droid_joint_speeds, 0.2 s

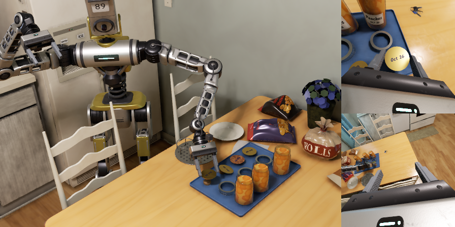R joints 92 51 -34 115 -87 91 25, 421 -163 591, 63 53 -57, 64 -77 0, 88. L joints 54 71 -93 93 13 -33 -90, 498 451 72, 68 20 -70, 27 -96 0, 67. Torso joints 473. Base. Camera 1858 373 1148, -87 -4 -50, -2 100 -6

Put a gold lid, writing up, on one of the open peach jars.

[0.00, 0.00, 0.00, 0.00, 0.00, 0.00, 0.00, 0.20, 0.52, 0.18, 0.05, 0.12, 0.90, -0.34, -0.67, 0.41, 0.000, 0.000, 0.000, 0.00]
